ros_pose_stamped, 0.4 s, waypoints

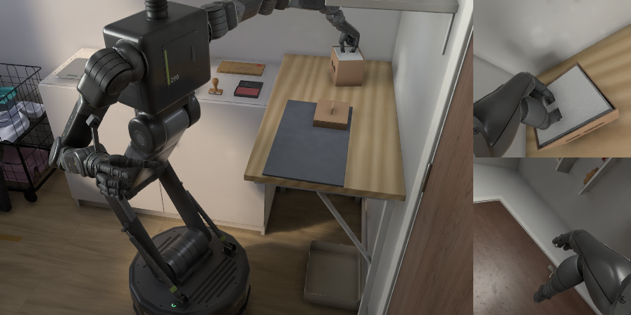R 320 -431 334, 94 32 10, 26 -89 38, 96, tips 15 -12 123, 21 106 124, 4 106 125, -13 107 122, -28 104 102. L 253 849 118, -2 -2 -100, -83 -56 2, 7, tips 16 -31 125, 16 -61 125, 7 -45 63, -10 -43 56, -22 -42 51. Base. Camera 925 -927 928, -47 65 -60, 82 57 -1
right_pose: {position: {x: 0.3197, y: -0.4309, z: 0.3344}, orientation: {x: 0.627, y: 0.235, z: 0.742, w: 0.026}}
right_gripper: {position: 0.0960}
right_thumb: {thumb_x: 0.0149, thumb_y: -0.0120, thumb_z: 0.1231}
right_index: {index_x: 0.0211, index_y: 0.1056, index_z: 0.1242}
right_middle: {middle_x: 0.0039, middle_y: 0.1063, middle_z: 0.1253}
right_ring: {ring_x: -0.0125, ring_y: 0.1067, ring_z: 0.1216}
right_little: {little_x: -0.0282, little_y: 0.1044, little_z: 0.1022}
left_pose: {position: {x: 0.2526, y: 0.8490, z: 0.1178}, orientation: {x: 0.883, y: -0.469, z: -0.004, w: 0.011}}
left_gripper: {position: 0.0070}
left_thumb: {thumb_x: 0.0158, thumb_y: -0.0308, thumb_z: 0.1245}
left_index: {index_x: 0.0162, index_y: -0.0608, index_z: 0.1254}
left_middle: {middle_x: 0.0067, middle_y: -0.0450, middle_z: 0.0630}
left_ring: {ring_x: -0.0097, ring_y: -0.0425, ring_z: 0.0558}
left_little: {little_x: -0.0221, little_y: -0.0421, little_z: 0.0510}
base: {forward: 0.0000, left: 0.0000, turn_left: 0.000}

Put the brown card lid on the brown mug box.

right_pose: {position: {x: 0.3198, y: -0.4310, z: 0.3343}, orientation: {x: 0.628, y: 0.235, z: 0.742, w: 0.025}}
left_pose: {position: {x: 0.2528, y: 0.8483, z: 0.1313}, orientation: {x: 0.883, y: -0.469, z: -0.003, w: 0.011}}
left_thumb: {thumb_x: 0.0160, thumb_y: -0.0310, thumb_z: 0.1245}
left_index: {index_x: 0.0160, index_y: -0.0617, index_z: 0.1250}
left_middle: {middle_x: 0.0067, middle_y: -0.0430, middle_z: 0.0670}
left_ring: {ring_x: -0.0097, ring_y: -0.0420, ring_z: 0.0593}
left_little: {little_x: -0.0216, little_y: -0.0406, little_z: 0.0535}
